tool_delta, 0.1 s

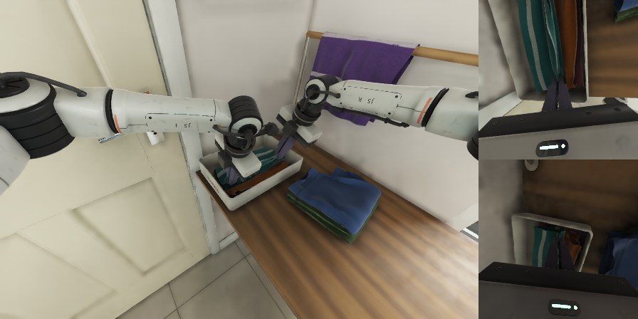R 141 412 485, -22 96 20, 55 29 -79, 4. L -23 413 370, -12 96 27, 56 29 -78, 3. Base. Head 0 42. Camera 467, 0 67 74, 100 0 0

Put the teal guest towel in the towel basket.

R501504503499500500496 L500504503499500500497 B500500500 E499500
